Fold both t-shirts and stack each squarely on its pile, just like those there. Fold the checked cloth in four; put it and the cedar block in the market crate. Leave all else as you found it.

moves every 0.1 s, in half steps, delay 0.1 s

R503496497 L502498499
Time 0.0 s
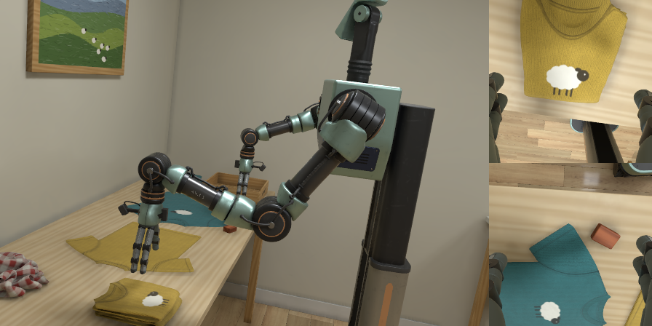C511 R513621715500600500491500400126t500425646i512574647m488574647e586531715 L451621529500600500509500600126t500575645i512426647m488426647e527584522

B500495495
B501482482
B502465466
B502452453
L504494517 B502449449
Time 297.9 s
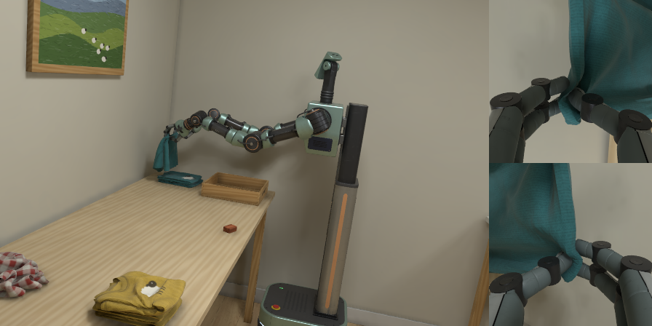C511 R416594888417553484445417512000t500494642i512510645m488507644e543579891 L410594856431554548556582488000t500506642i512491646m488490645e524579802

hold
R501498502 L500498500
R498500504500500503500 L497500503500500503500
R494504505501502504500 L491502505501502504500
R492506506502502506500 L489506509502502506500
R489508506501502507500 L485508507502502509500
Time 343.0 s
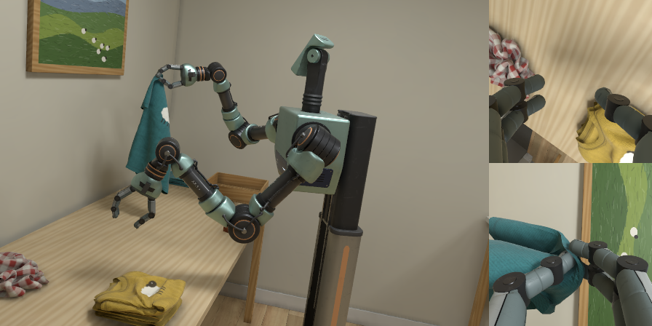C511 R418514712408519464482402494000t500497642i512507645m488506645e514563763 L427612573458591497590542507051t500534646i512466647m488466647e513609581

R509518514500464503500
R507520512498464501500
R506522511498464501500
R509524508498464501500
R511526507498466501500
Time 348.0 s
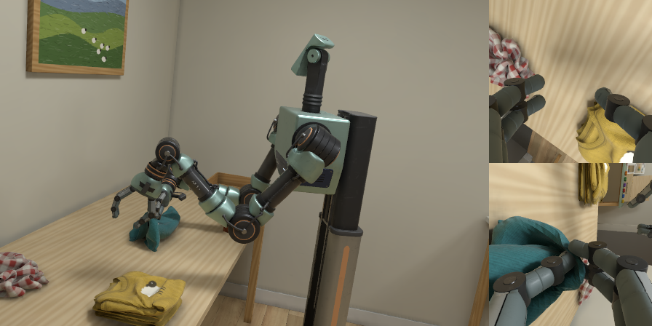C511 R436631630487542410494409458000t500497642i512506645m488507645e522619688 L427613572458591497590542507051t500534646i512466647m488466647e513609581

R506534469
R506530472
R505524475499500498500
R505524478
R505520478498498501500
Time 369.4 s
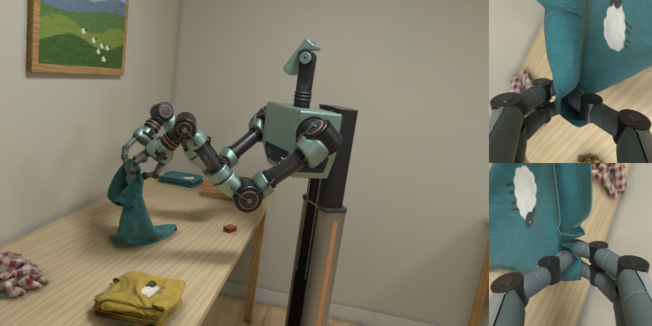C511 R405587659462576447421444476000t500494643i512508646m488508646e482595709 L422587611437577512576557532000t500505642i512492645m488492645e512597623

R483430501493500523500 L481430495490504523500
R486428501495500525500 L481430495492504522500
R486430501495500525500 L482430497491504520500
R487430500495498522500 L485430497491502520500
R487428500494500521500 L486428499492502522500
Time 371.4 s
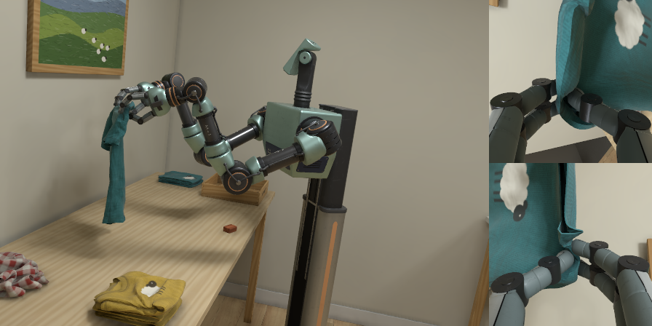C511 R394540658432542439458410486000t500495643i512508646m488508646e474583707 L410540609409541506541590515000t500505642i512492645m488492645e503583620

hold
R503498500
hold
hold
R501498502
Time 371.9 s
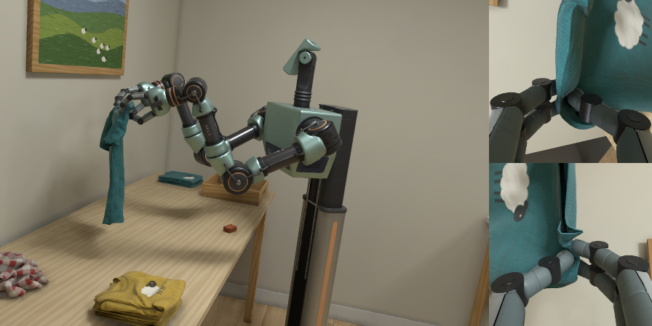C511 R394540658432542439458410486000t500495643i512508646m488508646e474583706 L410540609409541506541590515000t500505642i512492645m488492645e503583620

hold
hold
R503498500
hold
hold
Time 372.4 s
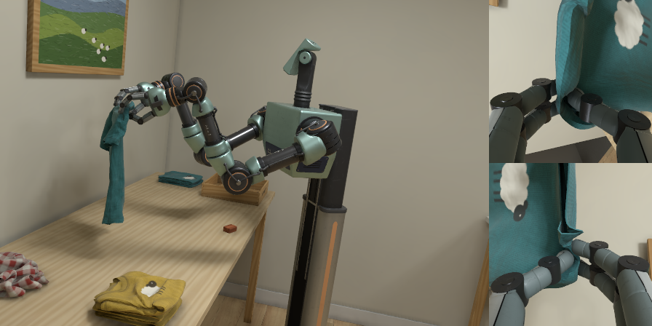C511 R394540658432542439458410486000t500495643i512508646m488508646e474583706 L410540609409541506541590515000t500505642i512492645m488492645e503583620

hold
hold
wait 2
B500503497
B500508492
B499515486
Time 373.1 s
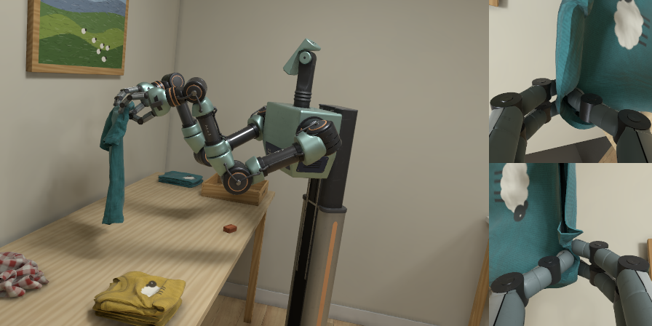C511 R394540658432542439458410486000t500495643i512508646m488508646e474583706 L410540609409541507541590514000t500505642i512492645m488492645e503583619

B499522479
B499529473
B499535467
B499542461
B500547455
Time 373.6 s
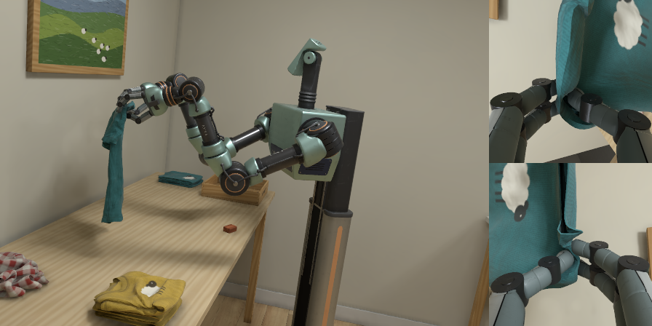C511 R396540662427542446457410490000t500495643i512508646m488508646e482583701 L408540611410541515542590510000t500505642i512492645m488492645e501583611

B500553449
B500558443
B500562441
B501567436
B501570433
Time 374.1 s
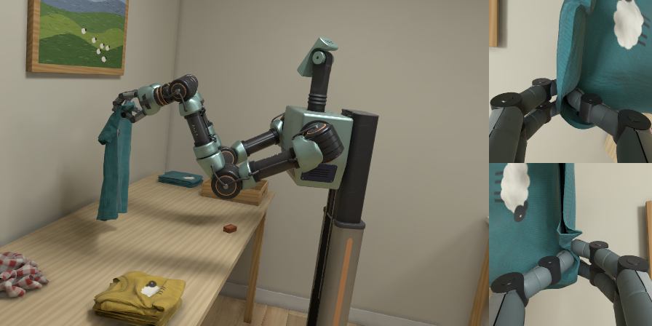C511 R401540667419542459455410498000t500495643i512508646m488508646e491583693 L404540616414541530544590503000t500505642i512492645m488492645e496583601

B501572431
B501573430
B501575428
B501578425
B501576427
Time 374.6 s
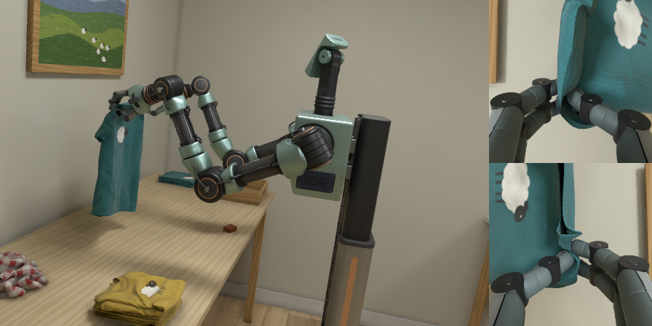C511 R411540675411542483457410510000t500495643i512508646m488508646e505583672 L399540624426541553543590491000t500505642i512492645m488492645e483583583

B501576427
B501574429
B501572431
B501571432
B501568435
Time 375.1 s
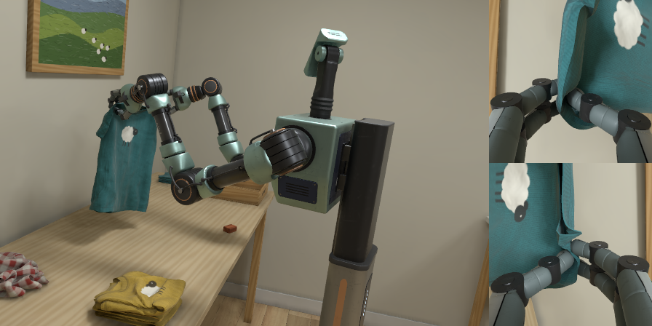C511 R421540678409542507461410521000t500495643i512508646m488508646e512583652 L397540633442541570539590480000t500505642i512492645m488492645e467583572

B500562440
B500560443
B500554448
B500550452
B499543459
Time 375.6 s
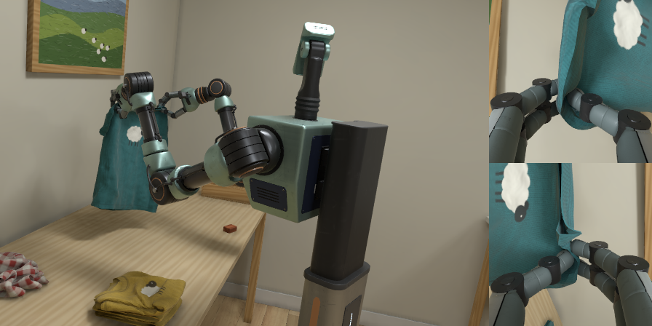C511 R429540679412542524465410528000t500495643i512507646m488508646e513583638 L397540639456541580534590473000t500505642i512493645m488492645e456583567

B499538464
B499530470
B500524476
B499517483
B499510490
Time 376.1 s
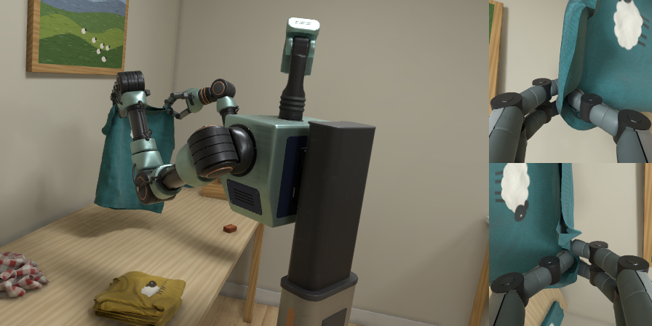C511 R434540679416542535469410532000t500495643i512507646m488508646e513583627 L397540644467541585531590469000t500505642i512493645m488492645e446583564

hold
hold
hold
hold
hold
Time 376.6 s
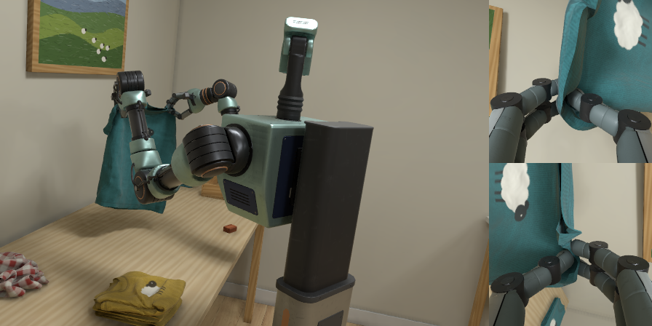C511 R435540680417542536470410532000t500495643i512507646m488508646e513583627 L398540644468541586530590469000t500505642i512493645m488492645e446583564

hold
hold
hold
hold
hold
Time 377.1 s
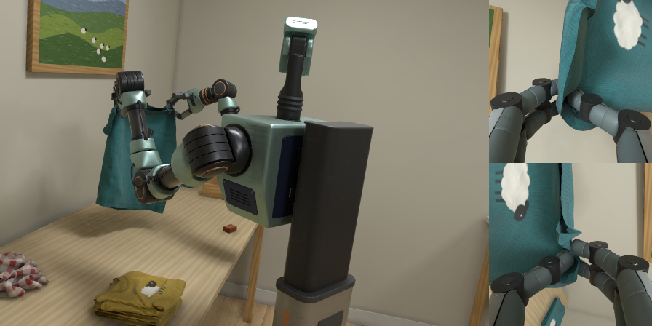C511 R435540680417542536469410532000t500495643i512507646m488508646e513583627 L398540644468541586530590469000t500505642i512493645m488492645e446583564

hold
hold
hold
hold
hold
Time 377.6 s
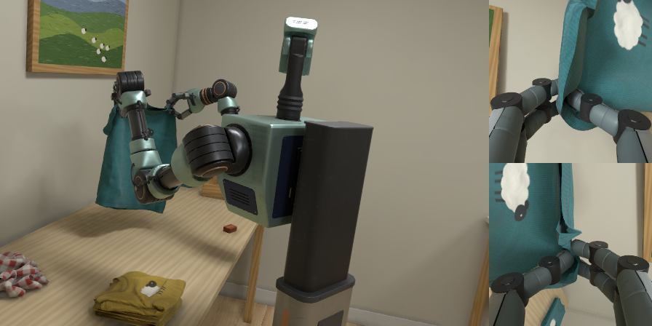C511 R435540680417542536469410532000t500495643i512507646m488508646e513583627 L398540644468541586530590469000t500505642i512493645m488492645e446583564

hold
hold
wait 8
R501498502 L501498502
R502498506 L501498507
R502498509 L500498513
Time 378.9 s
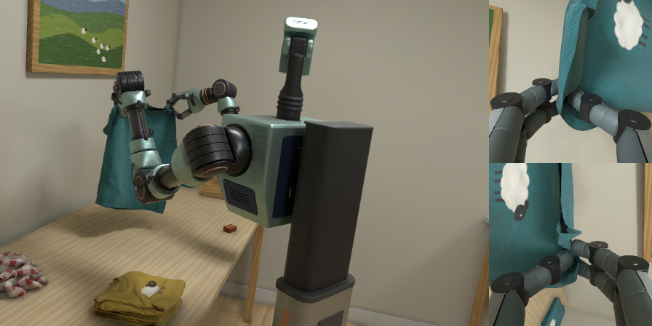C511 R435540680417542536469410532000t500495643i512507646m488508646e513583627 L398540645468541586530590469000t500505642i512493645m488492645e446583564

R502498512 L497498515
R501498514501502502500 L497498518
R501498517 L496498521501500502500
R500498518 L496498524
R499498521501502502500 L495500525501502502500
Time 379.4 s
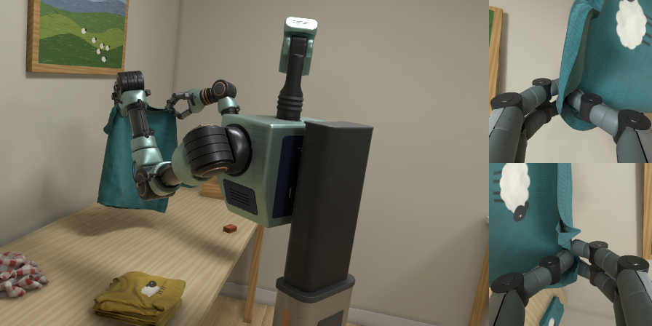C511 R435540685417541537470410532000t500495643i512507646m488508646e515582630 L396540651468540586530590469000t500505642i512493645m488492645e447581566

R500498523 L494500528
R499498524503502500500 L492500532
R499496527503502500500 L492500535
R497498528503502500500 L492502535501502502500
R497500531503502503500 L491502536
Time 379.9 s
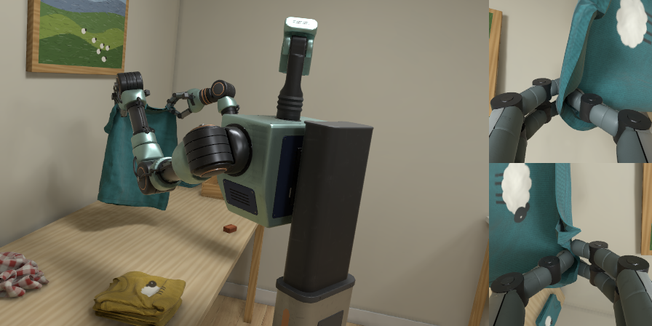C511 R434540691417540539471410532000t500495643i512507646m488508646e516580633 L394541659468540586529590469000t500505642i512493645m488492645e447578568

R497500531 L489504537501502502500
R497500531501504502500 L489504537501502502500
R495498532503504500500 L489508540
R492500532504504502500 L489508540501502502500
R492500535 L487510539
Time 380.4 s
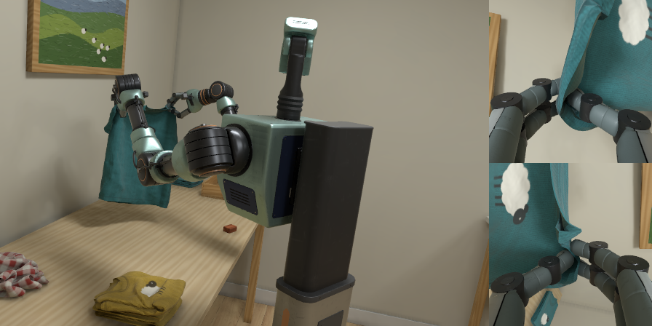C511 R432541700417538541473409531000t500495643i512507646m488508646e518578637 L391543670470539587528591469000t500505642i512493645m488492645e446572570

R492502532503502503500 L486510537503500503500
R492500532 L486512537503500503500
R490504529503504500500 L487512534503500503500
R491502528504504502500 L488514530504498505500
R489504524504504502500 L487516529504498505500
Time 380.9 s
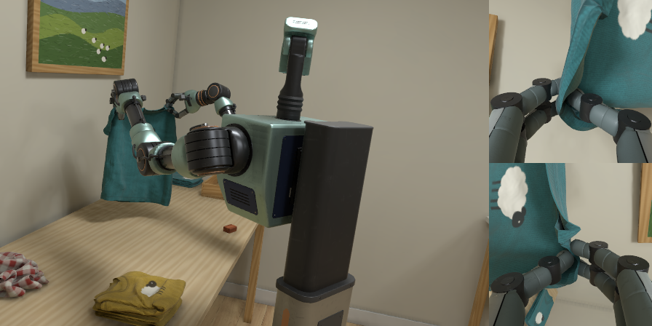C511 R429542710418536544475408529000t500495643i512507646m488508646e519574640 L387547681469537588525592471000t500505642i512493645m488492645e445565572

R489508524504504502500 L486520527504496505500
R485520525503504500500 L484528528502496506500
R483532527501504502500 L485540525502496506500
R483540524501504502500 L485546523502496506500
R485544520500504500500 L487548519501494504500
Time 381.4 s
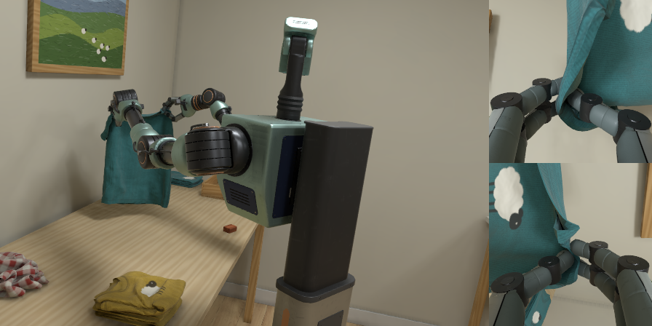C511 R425549717419534548477407528000t500495643i512507646m488508646e519573641 L382556689464533587522594473000t500505642i512493645m488492645e444560573

R490540510499502498500 L493546511
R498534501497502497500 L500538500499498498500
R508532488496502495500 L509536485496500495500
R514530476495502494500 L514528473492500494500
R521526465492500494500 L522528464490502490500
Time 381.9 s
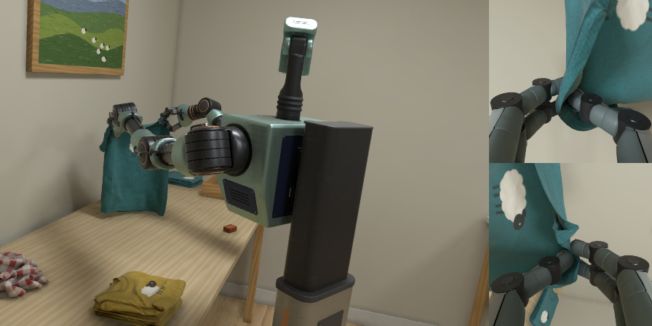C511 R424558718421538548475408531000t500495643i512507645m488508646e519575640 L382566690463535586524593472000t500505642i512493645m488492645e445561573

R527526457491500492500 L527524457488504489500
R530526455490500490500t500508497i500492497m500491497 L531526452488506489500
R530526455487500490500 L531526452487504487500
R527526457487498490500t500510495i500490496m500489495 L527528457489504486500
R525528461490498490500t500508496i500491496m500491496 L525528461489504486500
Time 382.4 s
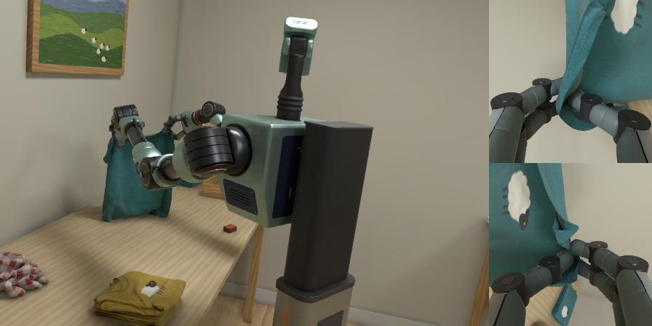C511 R432567706424549543468414540000t500495643i512507646m488508646e521585635 L389574678471549582533586461000t500505642i512493645m488492645e449577570

R524530463490500490500t500507497i500492497 L524530463487504487500
R523528465490500490500 L523528465487504487500
R523530465487500490500 L522530464490504488500
R523530465488498492500 L522528464491504489500
R523530465490498490500 L523530465490504490500
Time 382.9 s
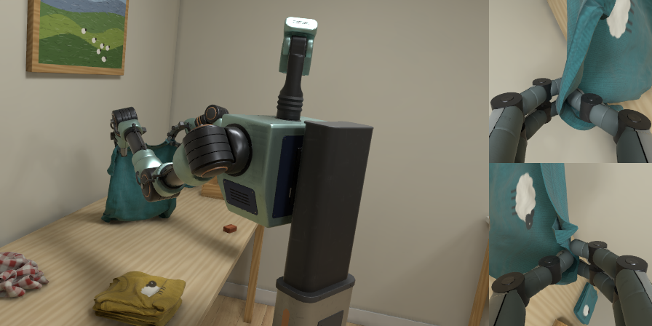C511 R437574698428558538461421548000t500494643i512507646m488508646e522590632 L394582670479559578540578452000t500505642i512493645m488492645e450582567

R523530465490500490500 L525530464490502490500
R523530465490500490500 L523530465490502490500
R523530465489500493500 L523532465491502489500
R522530467489498493500 L522530467492502491500
R522532467491498492500 L523532465492502491500
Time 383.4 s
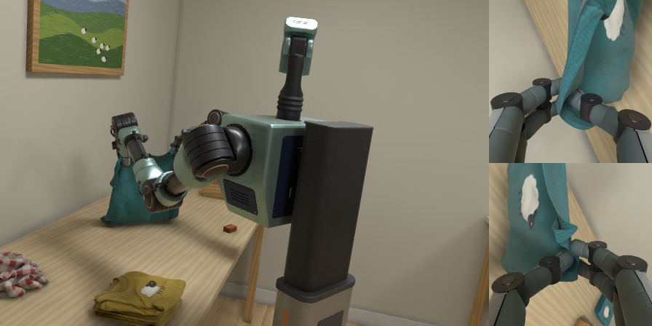C511 R443584689433567531455429555000t500494644i512507646m488508646e525596627 L401591661486567573546570444000t500505642i512493645m488492645e453590563

R522530467491500492500 L523532465491500492500
R523532465489500493500 L521532465491500492500
R523532465489498493500 L522532467491502492500
R522530467489498493500 L522530467494502492500
R522532467489498493500 L522530467494500492500
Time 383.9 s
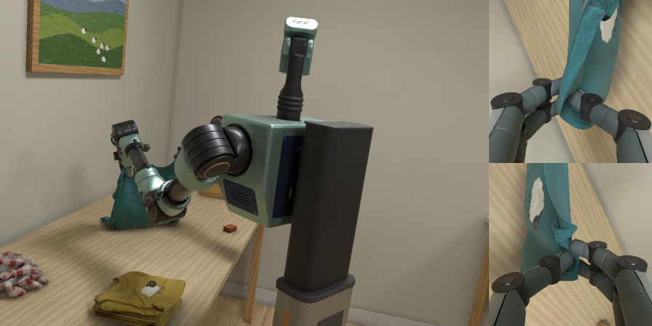C511 R448592681436573525451437560000t500494644i512507646m488508646e527601623 L406600653491573568549563440000t500505642i512493645m488492645e456595560

R522530467489498493500t500508496 L520530468491500492500
R523530468489500493500 L520530468491502492500
R523532468489500493500 L520530468492502491500
R522532467488498494500 L520532468492500491500
R523532465488498494500 L520530468492500491500
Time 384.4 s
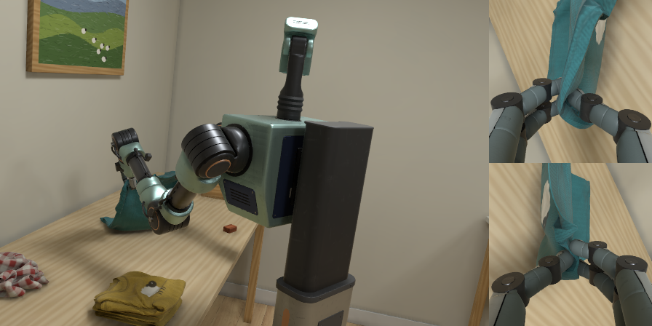C511 R454602672441579516447447566000t500494644i512507646m488508646e531607618 L412609644498578563554554435000t500505642i512493645m488492645e459602555

R523532468488498494500 L522530470492502491500
R523534468488498494500 L522532470492502491500
R522532467489498496500 L520530468492502491500
R522532467489498496500 L520530468491500489500
R520530468488498494500 L520528471492500491500
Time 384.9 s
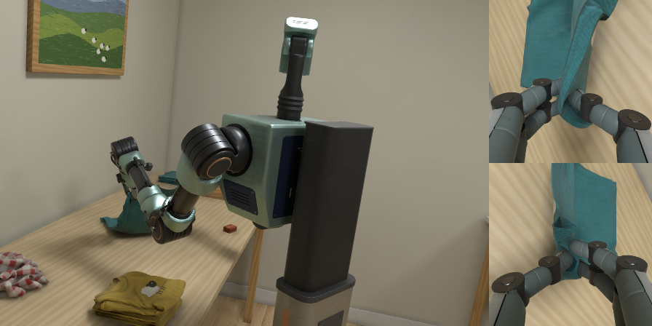C511 R460611664444582507444456570000t500494644i512507646m488508646e535611613 L417617636505582557558544431000t500505642i512493645m488492645e462606550

R521528472491498495500 L519528472491502492500
R520528474491498495500 L517526476492502494500
R518526475491498495500 L515524477494502492500
R517524476490498498500 L515522477494500492500
R517524476490498498500 L512520477494500492500
